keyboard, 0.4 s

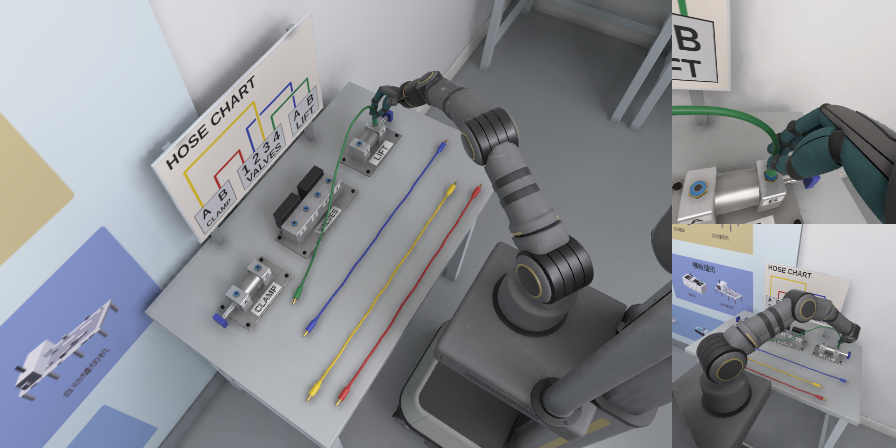R 38 1049 954, -48 86 -14, -30 -1 95, 2, tips 13 32 105, 21 45 105, 7 49 106. Base. Camera 1152, -6 86 50, 100 7 0

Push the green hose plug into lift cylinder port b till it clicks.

> d1 f10 x2 thumb 0 7 -5 index -1 -3 -1 middle 0 -3 -2
